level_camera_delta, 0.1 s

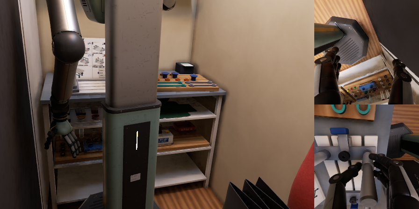R -192 383 1516, 0 100 1, 38 1 -93, 26, tips 0 -20 144, 23 14 145, 0 24 147, -23 14 145. L -391 630 1028, -2 100 -1, -98 -1 22, 126, tips 0 76 145, 23 -74 147, 0 -74 147, -23 -74 147. Base. Camera 1301, 2 35 94, 100 -6 0

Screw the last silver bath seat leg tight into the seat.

R502501500500557500485t500508497i500500500m500490497r500500500 L500500500 B500500500
